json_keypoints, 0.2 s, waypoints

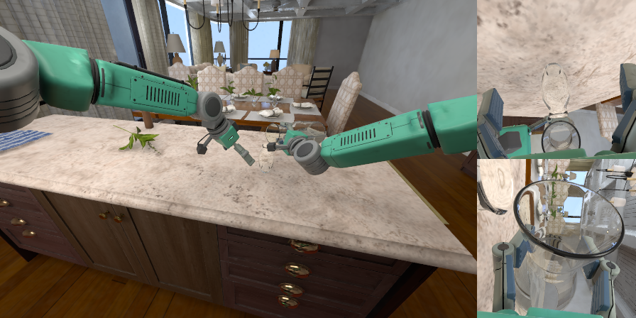R 775 -164 146, 98 17 -6, 9 -16 98, 53. L 676 -3 104, 32 -42 -85, 79 62 0, 116. Base. Head 0 30. Camera 138 -2 406, 86 0 -51, 0 -100 0
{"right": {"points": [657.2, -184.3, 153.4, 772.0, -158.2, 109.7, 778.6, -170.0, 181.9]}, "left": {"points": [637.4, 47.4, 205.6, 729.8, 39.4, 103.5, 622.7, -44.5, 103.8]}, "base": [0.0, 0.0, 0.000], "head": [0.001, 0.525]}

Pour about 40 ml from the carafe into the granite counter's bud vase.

{"right": {"points": [656.2, -183.7, 153.3, 772.0, -159.3, 115.6, 776.8, -168.0, 178.7]}, "left": {"points": [636.4, 46.5, 205.3, 728.9, 40.1, 103.2, 622.9, -45.1, 103.1]}, "base": [0.1, 0.0, 0.000], "head": [0.002, 0.531]}
